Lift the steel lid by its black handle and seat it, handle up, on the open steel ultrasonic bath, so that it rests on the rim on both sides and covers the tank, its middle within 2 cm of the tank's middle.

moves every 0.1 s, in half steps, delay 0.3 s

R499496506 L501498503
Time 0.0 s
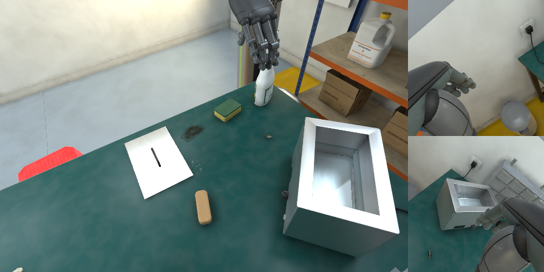C548 R527577390500600500548500412114t518487647i525624648m505625649r485625645l467623622e440509456 L663554396500600500452500588114t518513647i525376648m505376649r485375645l467377622e656564473

hold
Ri501500500r500488501l500497501
Ri502500500m502500500r500451492l502474508
R498498503i503500500r502430465l507437495
Rm502500500r503442437l509429461
Rr503474449l506456446
Rl501489459
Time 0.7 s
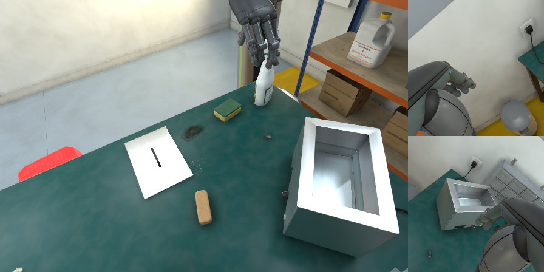C548 R527577390500600501548500412114t518487647i527624649m506625649r485589642l468605629e440509456 L663554396500600500452500588114t518513647i525376648m505376649r485375645l467377622e656564473

Rl500501485 L501498505
Ri500499500r500501495l500501493
R494500503497502501500t500503501i500494501m500496500
R487504499495506504500t500507501i500491501m500493500
R472516493492514507500t500510501i500489500m500490500
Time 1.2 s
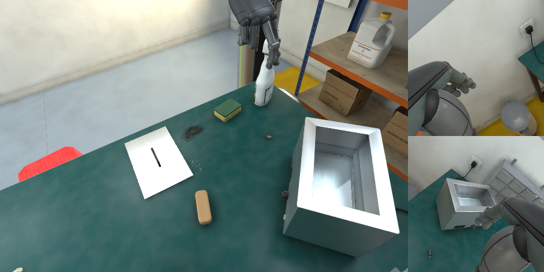C548 R527577390500600501548500412114t518487647i528623649m507625649r488547582l475546574e440509456 L663554396500600500452500588114t518513647i525376648m505376649r485375645l467377622e656564473

R458526485489522512500t500511500i500490500m500490500
R442538481483530513500t500510500i500490500m500489500
R432544477480534514500t500510500i500490500m500489500
R424546475478536515500t500510500i500489500m500489500
R422546476479538513500t500511500i500490500m500490500
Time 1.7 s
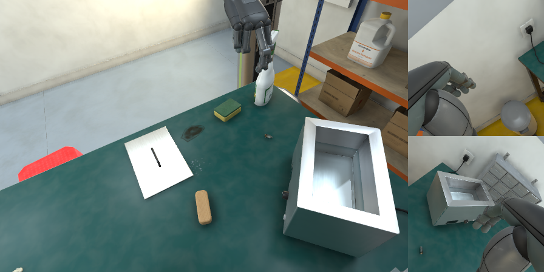C548 R522580388496600496540498408093t518500648i528609649m507612649r488548579l474546571e439511456 L663554396500600500452500588114t518513647i525376648m505376649r485375645l467377622e656564473

R421546478477540512500t500510500i500490500m500490500
R420546479478542510500t500510500i500489500m500489500
R420546482478542510500t500510500i500489500m500489500 L501498503
R419546484481542510500t500509500i500489500m501489500
R421546485484542507500t500510500i500494500m501489500
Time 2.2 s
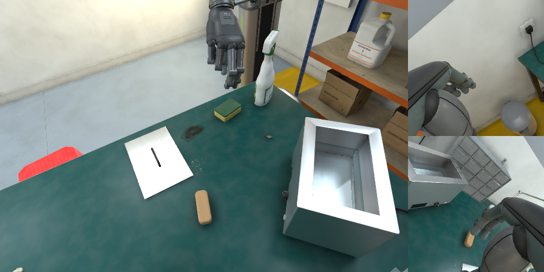C548 R506591381484597484515486402060t518516648i528592649m507595649r488548579l474546571e436527460 L663554396500600500452500588114t518513647i525376648m505376649r485375645l467377622e656564473

R421548485485544505500t500510500i500495500m500495500
R421548485485546505500t500504500m500495500
R422550488486546504500t500504500
R424552489489546503500t500503499i500497499m500498499
R426554488490546501500t500509498i500495499m500496499r500500498l501500498
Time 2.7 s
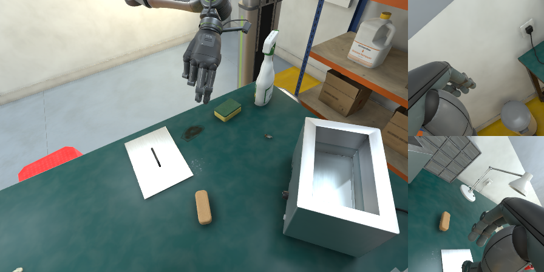C548 R488601376474594478486474405031t518531648i528579650m508580649r488548579l474546571e437549465 L663554396500600500452500588114t518513647i525376648m505376649r485375645l467377622e656564473

R427554486490546501500t500501500i501500500m499500500r500499500l501500500
R428554484490546501500i500502501m500501501r500500501
R429554483488546500500r500500501l500500501
R432554482489546499500i500501500
R433554480489546499500
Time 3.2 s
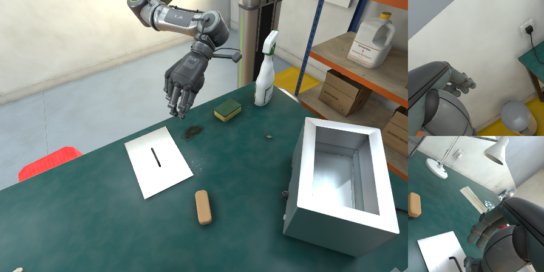C548 R472612373466592481455467417023t518536647i529576649m507577649r488547578l475546570e442568469 L663554396500600500452500588114t518513647i525376648m505376649r485375645l467377622e656564473

R434552478489544499500
R435550481491544500500
R438548483491542500500
R449540489493536500500
R460530493493528500500
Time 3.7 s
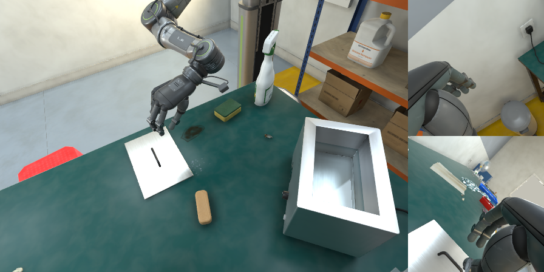C548 R457624368462592487430462439026t518534648i529578649m508578649r488548579l475546571e450581468 L663554396500600500452500588114t518513647i525376648m505376649r485375645l467377622e656564473

R474518497496518500500
R487506499497510501500
hold
hold
hold
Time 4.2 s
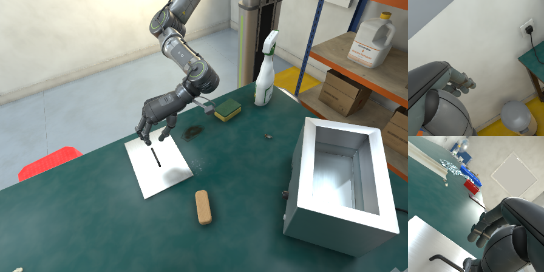C548 R447632366460591491419461457026t518534648i529578649m508578649r488548579l475546571e457587463 L662554396500600500452500588114t518513647i525376648m505376649r485375645l467377622e656564473

hold
hold
R500496504
R501494505
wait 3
R499498502t500501500i500499500m500499500
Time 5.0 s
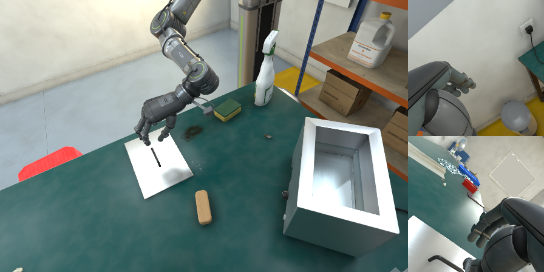C548 R447632366460591492418460458026t518534648i529578649m508578649r488548579l475546571e458587463 L663554396500600500452500588114t518513647i525376648m505376649r485375645l467377622e656564473

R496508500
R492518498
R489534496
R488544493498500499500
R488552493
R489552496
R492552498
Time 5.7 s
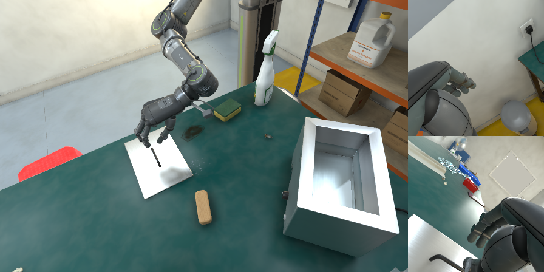C548 R446635366460591492418460458024t518535648i529577649m508577649r488548579l475546571e459588463 L663554396500600500452500588114t518513647i525376648m505376649r485375645l467377622e656564473

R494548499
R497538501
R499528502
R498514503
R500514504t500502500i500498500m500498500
